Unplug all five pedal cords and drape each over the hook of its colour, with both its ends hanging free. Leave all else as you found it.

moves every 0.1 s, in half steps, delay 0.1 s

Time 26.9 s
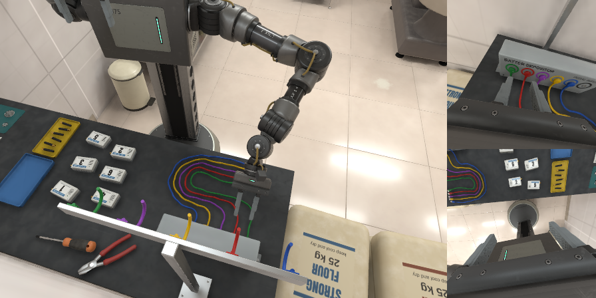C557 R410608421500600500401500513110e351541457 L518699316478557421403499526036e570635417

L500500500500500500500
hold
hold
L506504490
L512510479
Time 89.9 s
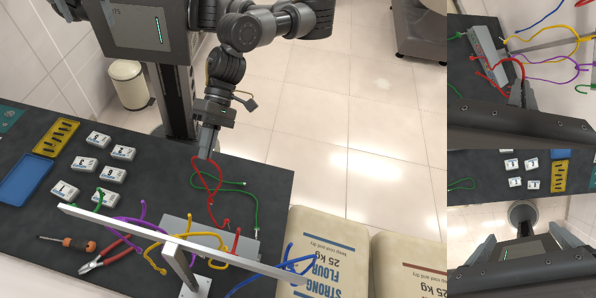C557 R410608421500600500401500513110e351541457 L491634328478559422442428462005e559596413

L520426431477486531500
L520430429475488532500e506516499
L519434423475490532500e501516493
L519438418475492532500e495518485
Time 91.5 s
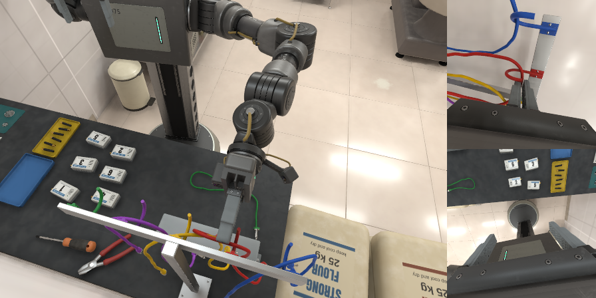C557 R409608421500600500401500513110e351540457 L502611274474516405490402486005e547607397

L499518503
hold
hold
hold
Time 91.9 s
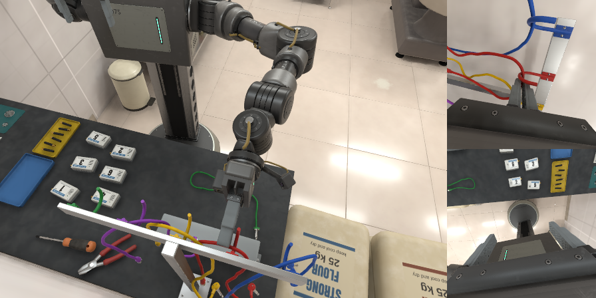C557 R410608421500600500401500513110e351541457 L502615275474516405490401486005e548609397

hold
hold
L498500501500500500521
hold
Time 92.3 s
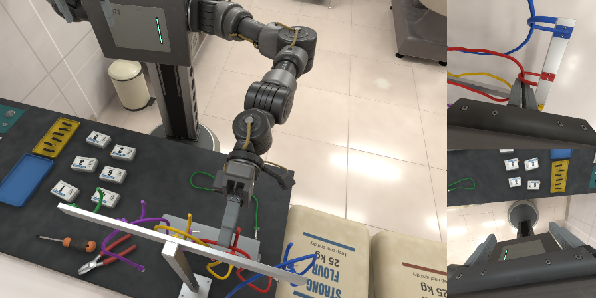C557 R410608421500600500401500513110e351541457 L502615275474516405490402486005e548609397

hold
L500498500
L503498507501500497500
L506500522505502491500
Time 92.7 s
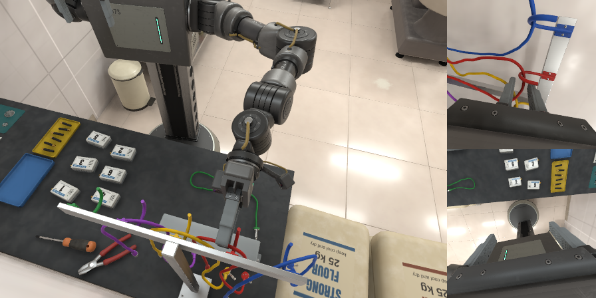C557 R409608421500600500401500513110e351541457 L502615275474516405490402486026e548609397

L512502543509504482500
L515502566511506473500
L515506579515508466497
L511516579517508466500
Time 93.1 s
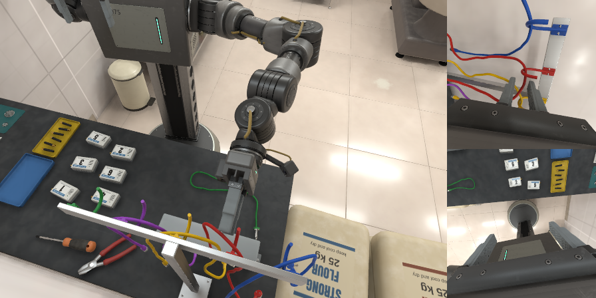C557 R409608421500600500401500513110e351541457 L504616282474524406479404481026e553606402

L504530573519510465500e520466533
L496544566519512465500
L488554559519514465500
L482564555519516465500
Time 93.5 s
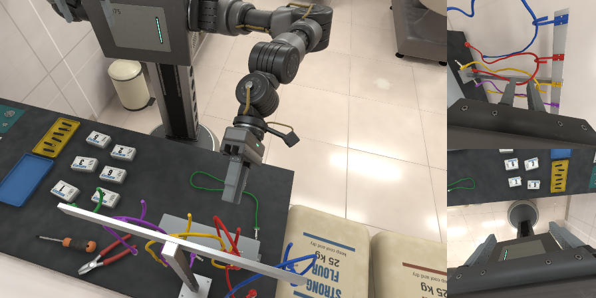C557 R410608421500600500401500513110e351541457 L505621297476540412455415474023e558600409

L478570552520516466500
L476572553520516468500
L476572551520518468500
L474572552519520469500
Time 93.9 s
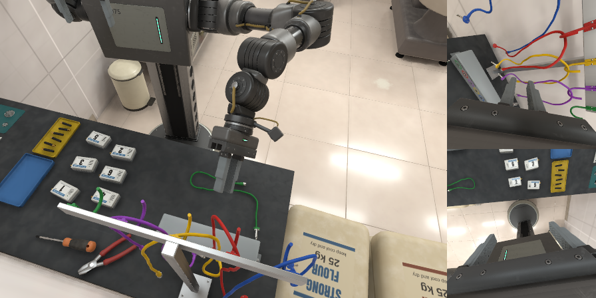C557 R410608421500600500401500513110e351541457 L501634309478556420433432470023e558599410

L476572551519520469500e484488490
L476572553519522471500e483488488
L476570553520522473500e482492486
L476570553520524473500e481498483
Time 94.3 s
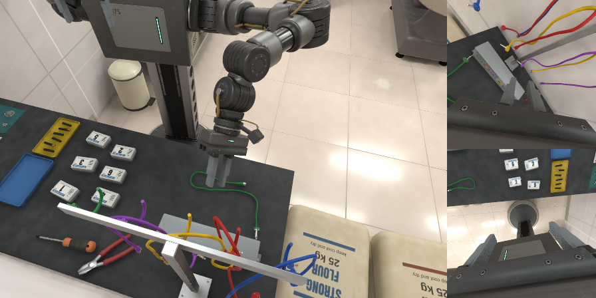C557 R410608421500600500401500513110e351541457 L497649319481570431416452474023e555597408

L475572554520524473500e477498480
L476570553521526475500e475496479
L476570553522526476500
L476568553521526479500
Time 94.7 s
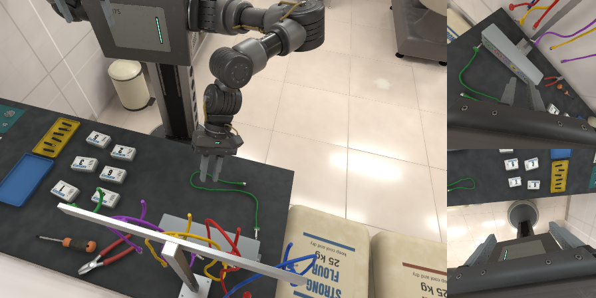C557 R410608421500600500401500513110e351541457 L492664330485582445406472484023e551597404

L477570555521528479500
L477570555521528479500
L476568553522528481500
L477568555523530483500e465508472
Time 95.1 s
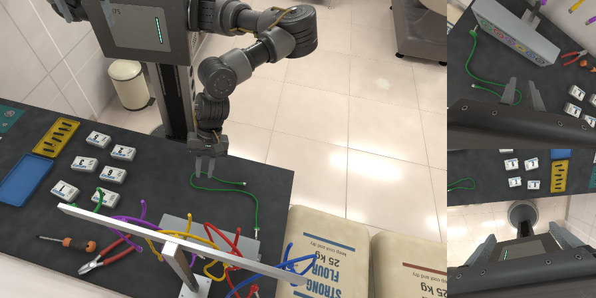C557 R410608421500600500401500513110e351541457 L487678341489591460401488499023e545598399

L476568553524530484500
L476568553522530485500
L475568556523530487500
L477566555524532489500
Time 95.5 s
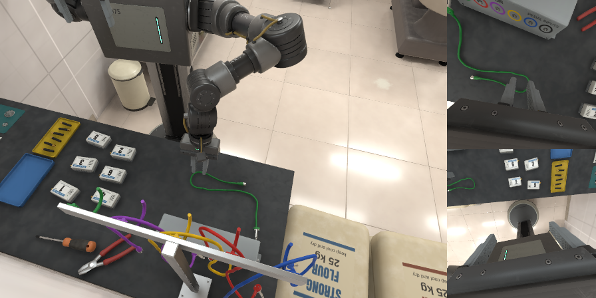C557 R410608421500600500401500513110e351541457 L483692352494597476402498519023e538601393

L477566555524530489500
L478564552524530489500
L481552544519524493500
L488536530514518496500
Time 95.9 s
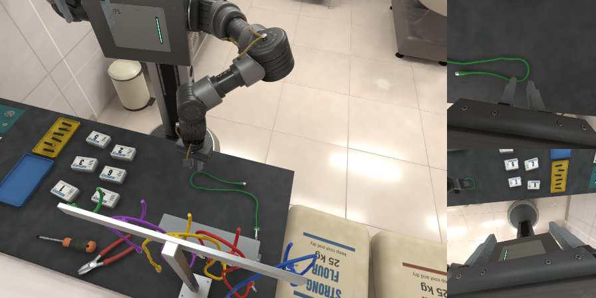C557 R410608421500600500401500513110e351541457 L478705363498600493408501540023e529607387

L493520519508510498500
hold
hold
hold
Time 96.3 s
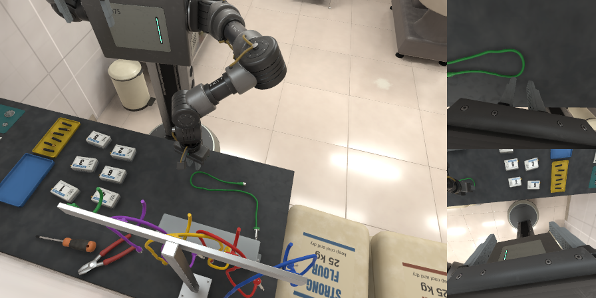C557 R410608421500600500401500513110e351541457 L477710367500600500412500548023e526610385

hold
hold
hold
L499502498e493494499
